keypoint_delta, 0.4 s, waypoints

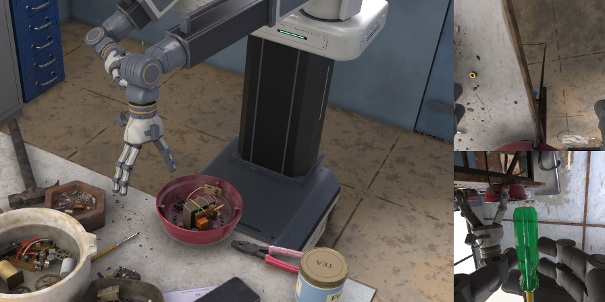R -156 875 1439, 56 0 -83, 83 -1 56, 15, tips 0 -18 146, 12 15 145, -12 15 145. L -120 936 1147, 5 97 -22, 69 12 71, 126, tips 0 75 146, 12 -74 147, -12 -74 146. Camera 1753, 4 60 80, 100 -6 0

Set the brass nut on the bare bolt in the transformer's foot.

R500500500513500508488500492t500522490i500483493m500484493 L492512506521492484516499488t500500500i500500500m500500500
